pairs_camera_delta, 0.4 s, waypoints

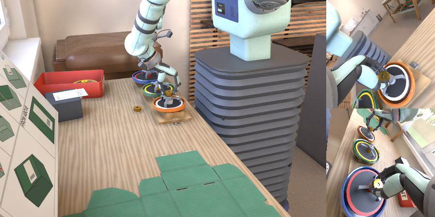R -63 -184 1443, 3 91 42, -39 40 -83, 22, tips 14 23 104, 20 57 105, 6 58 105. L 21 -60 1171, 3 91 42, -98 10 -16, 22, tips 13 -22 104, 20 -56 105, 5 -56 105. Base. Camera 529, -2 -91 -42

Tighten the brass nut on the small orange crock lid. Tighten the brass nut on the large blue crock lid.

R: position x=-1 y=+0 z=+0 rotation rx=+0.3 ry=+8.9 rz=+5.0 grip=+2 thumb thumb_x=+0 thumb_y=-2 thumb_z=+0 index index_x=+0 index_y=+1 index_z=+0 middle middle_x=+0 middle_y=+1 middle_z=+0 | L: position x=-1 y=+0 z=+1 rotation rx=+0.3 ry=+8.6 rz=+4.3 grip=+1 thumb thumb_x=+0 thumb_y=+1 thumb_z=+0 index index_x=+0 index_y=-1 index_z=+0 middle middle_x=+0 middle_y=-1 middle_z=+0 | base forward=+0 left=+0 turn_left=+0.0
